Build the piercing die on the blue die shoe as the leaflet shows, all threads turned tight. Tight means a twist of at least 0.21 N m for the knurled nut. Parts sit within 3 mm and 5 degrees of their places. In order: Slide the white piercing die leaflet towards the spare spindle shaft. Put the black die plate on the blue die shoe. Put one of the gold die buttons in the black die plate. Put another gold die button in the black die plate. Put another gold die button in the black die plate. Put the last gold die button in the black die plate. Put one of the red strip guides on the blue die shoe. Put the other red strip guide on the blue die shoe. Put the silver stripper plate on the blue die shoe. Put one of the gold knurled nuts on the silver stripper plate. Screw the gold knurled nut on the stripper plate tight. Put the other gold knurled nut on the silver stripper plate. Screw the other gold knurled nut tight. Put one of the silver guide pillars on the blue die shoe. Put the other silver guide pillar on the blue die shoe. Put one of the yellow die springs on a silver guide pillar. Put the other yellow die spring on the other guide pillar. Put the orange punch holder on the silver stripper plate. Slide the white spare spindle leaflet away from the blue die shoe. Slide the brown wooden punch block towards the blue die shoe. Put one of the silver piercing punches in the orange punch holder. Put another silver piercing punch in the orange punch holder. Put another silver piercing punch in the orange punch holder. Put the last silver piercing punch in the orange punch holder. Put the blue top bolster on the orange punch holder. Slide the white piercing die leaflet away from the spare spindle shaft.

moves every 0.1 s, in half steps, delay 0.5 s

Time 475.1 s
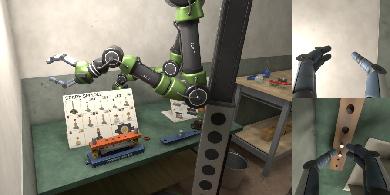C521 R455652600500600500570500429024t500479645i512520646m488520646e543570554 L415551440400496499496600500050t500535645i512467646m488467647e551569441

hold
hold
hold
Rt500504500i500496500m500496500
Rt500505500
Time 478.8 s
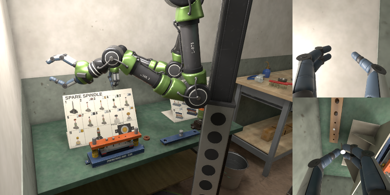C521 R449607579496600502565504424004t500490645i512512646m488511646e546571549 L415551440400496499496600500050t500535645i512467646m488467647e551569441

R515546376498510492500
R508562376496506493500
R506566374494504491500
R510562373494502493500
R516558372494502493500
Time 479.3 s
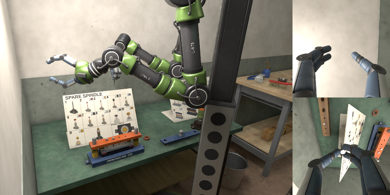C521 R455590558492600501556505418004t500490645i512512646m488511646e548571546 L415551440400496499496600500050t500535645i512467646m488467647e551569441

R522556371495502495500
R528554371495502495500
R535554374495502497500
R541554377495504497500
R548560381
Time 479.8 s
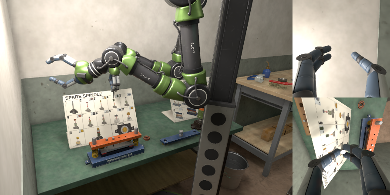C521 R457602532498600499552501415004t500490645i512512646m488511646e546571543 L415552440400496499496600500050t500535645i512467646m488467647e551569441

R552564387498504498500
R546568408500502498500
R534568440
R522554469
R512534487
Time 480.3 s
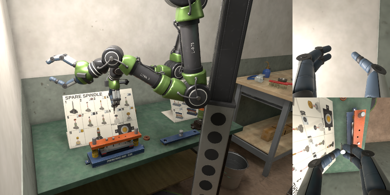C521 R462614505501600497551497414004t500490645i512512646m488511646e543570537 L415552440400496499496600500050t500535645i512467646m488467647e551569441

hold
Rt500501500i500498499m500498499
hold
hold
hold
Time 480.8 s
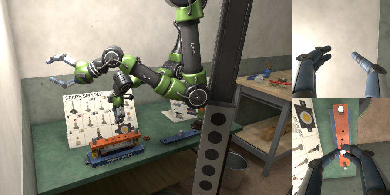C521 R469627487502600497549497413004t500490645i512512646m488511646e541569531 L415552439400496499496600500050t500535645i512467646m488467647e551569441

R502498502
hold
R503498503
hold
hold
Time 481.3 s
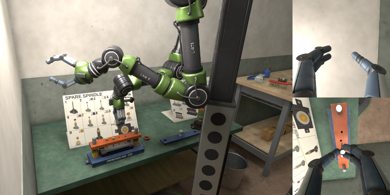C521 R470629487502600496549496413004t500489645i512511646m488510646e542569531 L415552440400496499496600500050t500535645i512467646m488467647e551569441

hold
R504510501501500504500
R504522501501502506500
R506528501
R504524501501500504500
R504516501
R502512502
R502510502
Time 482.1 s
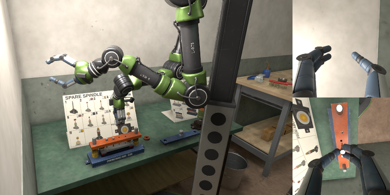C521 R470630487501600497549497413004t500489645i512511646m488510646e542569531 L415552440400496499496600500050t500535645i512467646m488467647e551569441

R502510502
R502508502
R502508502
R502508502m500501500
R502508502
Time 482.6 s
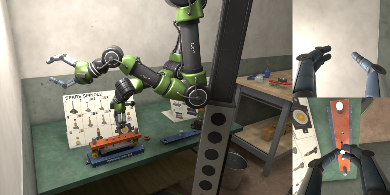C521 R470635487499600497549498413004t500489645i512511646m488510646e542569531 L415552440400496499496600500050t500535645i512467646m488467647e551569441

R502506500
hold
hold
hold
R502510502
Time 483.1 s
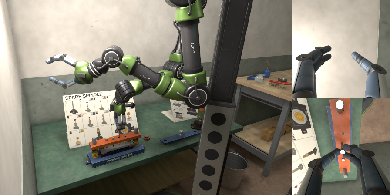C521 R470637487499600497549498413004t500489645i512511646m488510646e542569531 L415552440400496499496600500050t500535645i512467646m488467647e551569441

R502522502
R502532502
R502536502
R502536502
R504532501
R504524501
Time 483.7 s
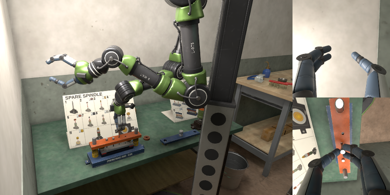C521 R470638487499600497549498413004t500490645i512511646m488511646e542569531 L415552440400496499496600500050t500535645i512467646m488467647e551569441

R502516502
R502510502
hold
hold
hold
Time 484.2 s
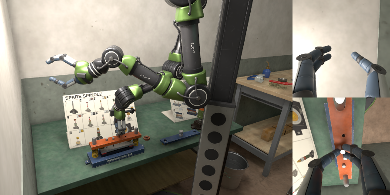C521 R470645487499600498549498413004t500490645i512511646m488511646e541569530 L415552440400496499496600500050t500535645i512467646m488467647e551569441

Ri500499500m500499500
Rt500501500m500499500
Rt500499500i500501500m500501500
Rt500497500i500502500m500503500
Rt500496500i500504500m500504500
Rt500495500i500505500m500505500
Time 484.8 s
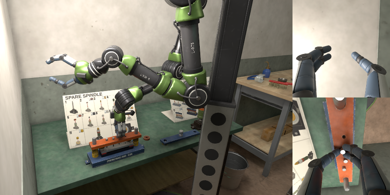C521 R470647487499600497549498413004t500490645i512511646m488511646e541568530 L415552440400496499496600500050t500535645i512467646m488467647e551569441

Rt500492500i500505500m500504500
Rt500492501m500503501
Rt500493501m500502501
Rt500497500
Rt500501500m500501500
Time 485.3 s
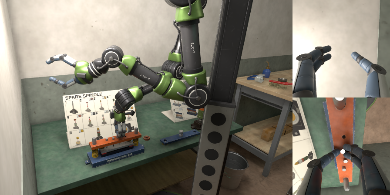C521 R470647487499600497549498413008t500488645i512513646m488513646e541568530 L415552440400496499496600500050t500535645i512467646m488467647e551569441

hold
Rt500502500
hold
hold
R502474500
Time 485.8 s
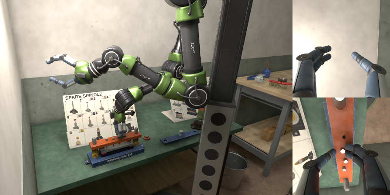C521 R470647487499600497549498413021t500479645i512518646m488517647e541568530 L415552440400496499496600500050t500535645i512467646m488467647e551569441

R501448504t500498500i500502500m500502500
R490420521500504500500
R477406544502506500500
R464404571502510500500
R457410589504512499500
R456420603503514497500
R458426611503514497500
R463432616503514497500
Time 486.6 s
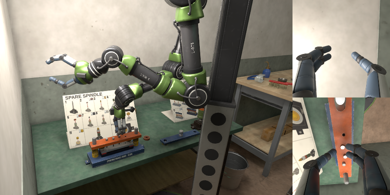C521 R470641488499600497549498413023t500479645i512519646m488519647e542569531 L415552439400496499496600500050t500535645i512467646m488467647e551569441

R468434619503514497500
R473434622503516497500
R475436624503516497500
R478436625503516497500
R479438625503516495500
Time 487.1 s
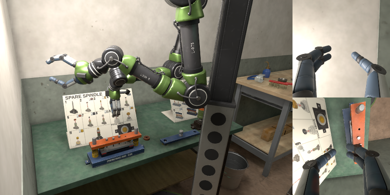C521 R461623505500600499541499409024t500479645i512520646m488520647e542570536 L415552440400496499496600500050t500535645i512467646m488467647e551569441

R475442624501516494500
R469450625501514494500
R461470627501514496500
R455494626502514498500
R457524624502516500500
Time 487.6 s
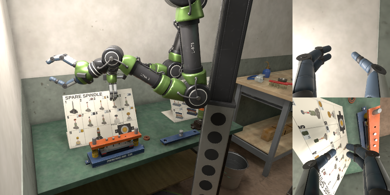C521 R455609531503600500531499405024t500479645i512520646m488520647e540570541 L415552440400496499496600500050t500535645i512467646m488467647e551569441

R461550617502516502500
R470572609505516503500
R481588602505516505500
R493600593505516505500
R502608587504514507500
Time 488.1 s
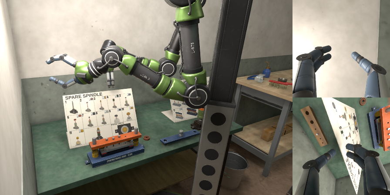C521 R449601557506600499521498402024t500479645i512520646m488520647e532568545 L415552440400496499496600500050t500535645i512467646m488467647e551569441

R512614577502514508500
R519620570502512508500
R525624558502512508500
R526624548499510506500
R523608530499506506500
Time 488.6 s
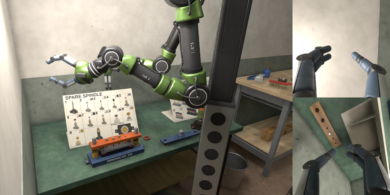C521 R442615580506600500509500400024t500479645i512520646m488520647e527566551 L415552440400496499496600500050t500535645i512467646m488467647e551569441

R517586515499504504500
R511552504
R506526501
hold
hold
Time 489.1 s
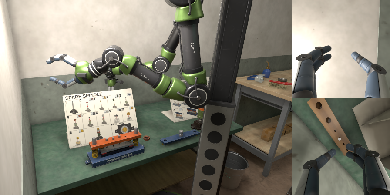C521 R446640594502600500500500400024t500479645i512520646m488520647e527566555 L415551440400496499496600500050t500535645i512467646m488467647e551569441

hold
R502514498
R499530496
R499540496
R500540498
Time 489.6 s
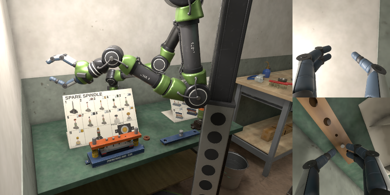C521 R448652597500600500498500400024t500479645i512520646m488520647e525565557 L415551440400496499496600500050t500535645i512467646m488467647e551569441

R500534500
R502526500
R502514500
hold
hold
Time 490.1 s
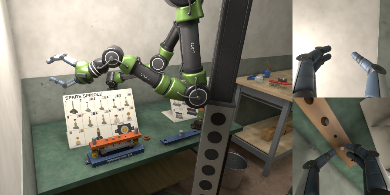C521 R447656596500600500498500400024t500479645i512520646m488520647e523564557 L415551440400496499496600500050t500535645i512467646m488467647e551569441

hold
Rt500505500i500496500m500495500
hold
Rt500505500i500496500m500495500
Rt500505500i500496500m500495500
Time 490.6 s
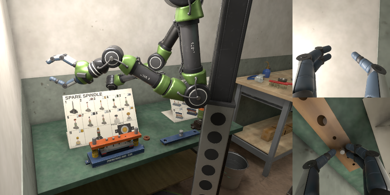C521 R447661596500600500498500400024t500479645i512520646m488520647e520563558 L415551440400496499496600500050t500535645i512467646m488467647e552569441

Rt500505500i500496500m500495500
Rt500504500i500496500m500496500
Rt500501500i500499500m500498500
Rt500502499i500498499m500497499
Rt500501500i500499500m500498500
Rt500502499i500499500m500498499
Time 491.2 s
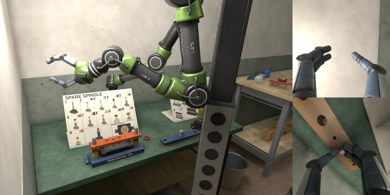C521 R447661596500600500498500400011t500485645i512515646m488513647e520563558 L415552440400496499496600500050t500535645i512467646m488467647e551569441

Ri500499500
Rt500502499m500498499
hold
hold
R502482500
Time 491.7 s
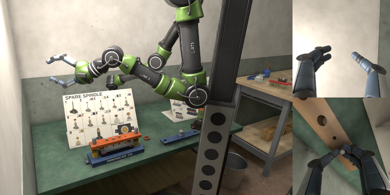C521 R447661596500600500498500400005t500488645i512512646m488510647e520563558 L415552440400496499496600500050t500535645i512467646m488467647e551569441

R500460500
R500426498502500500500
R497396495502498500500
R490376482503492497500
R483368469505486493500
R480370453504482491500
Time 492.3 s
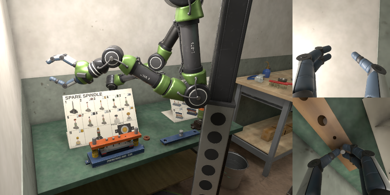C521 R447660596500600500498500400004t500489645i512512646m488509646e520563558 L415552440400496499496600500050t500535645i512467646m488467647e552569441

R482372445506480489500
R486374435504480489500
R493376430504480489500
R502378424502480489500m500499500
R512382420502480489500
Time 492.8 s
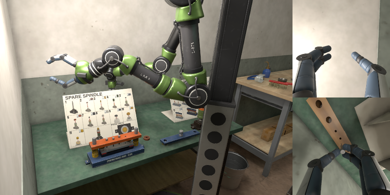C521 R445637593501600502503502400004t500489645i512512646m488509646e527566555 L415551440400495499495600500050t500535645i512467646m488467647e552569441

R521386416500480490500
R529392414499480488500
R540402410498480488500i500498499
R549416404496482489500
R553456395494484493500
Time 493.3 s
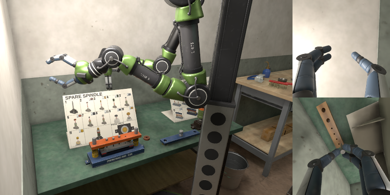C521 R443612580508599506518505402004t500489645i512512646m488509646e527566551 L415552440400496499496600500050t500535645i512467646m488467647e552569441

R549496385493486497500i500499500
R540532379494486501500
R531550375495484503500
R529556375495482505500
R531558375493478508500
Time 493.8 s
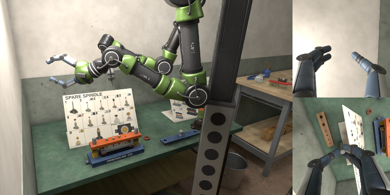C521 R450591561514599507532502405004t500489645i512511646m488509646e528567546 L415552440400496499496600500050t500535645i512467646m488467647e551569441

R535558376493478508500
R541556377491476508500
R548554379491476508500
R555556382491476506500
R560558387491476506500
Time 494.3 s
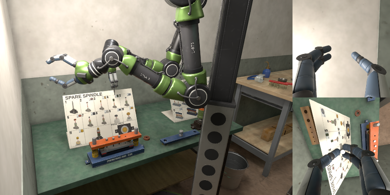C521 R456598535512599506542500409004t500489645i512512646m488509646e536569540 L415552440400496499496600500050t500535645i512467646m488467647e551569441

R565562392491476506500
R569568400491476506500
R567572410491478504500t500501500
R554574435492484502500
R537566462494490501500
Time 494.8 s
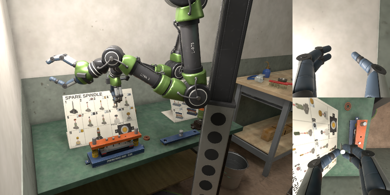C521 R465610510506600503557499418004t500489645i512512646m488509646e544570538 L415552440400496499496600500050t500535645i512467646m488467647e551569441

R519544484
R509522496
hold
hold
hold
